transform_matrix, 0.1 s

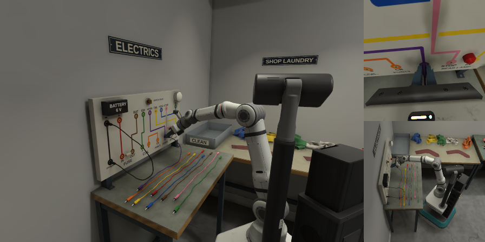R 666 250 129, 60 47 -64, 62 -78 1, 10. Base. Camera -420 597 492, 90 -37 -23, -38 -93 0
matrix: 0.499 0.621 0.604 0.666 0.401 -0.784 0.474 0.250 0.768 0.006 -0.641 0.129; gripper: 0.010
base: 0.000 0.000 0.000

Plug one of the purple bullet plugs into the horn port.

matrix: 0.492 0.621 0.611 0.670 0.396 -0.784 0.478 0.252 0.776 0.007 -0.631 0.128; gripper: 0.025
